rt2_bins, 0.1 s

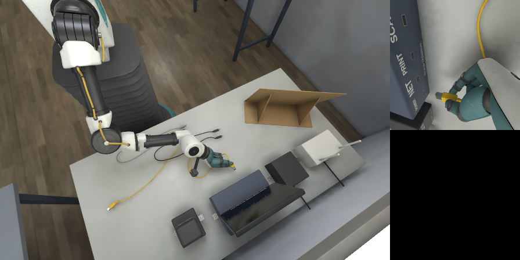R 418 -605 856, 92 -38 -13, -15 -4 -99, 1, tips 15 36 124, 17 58 126, 7 45 63, -10 43 56, -22 42 51. Base. Camera 210 -727 1682, 12 37 -92, 96 -28 1

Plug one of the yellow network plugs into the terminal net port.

0 128 127 127 130 125 128 255 128 128 128 128 128 128 128 128 128 128 128 128 128 128 128 128 128 128
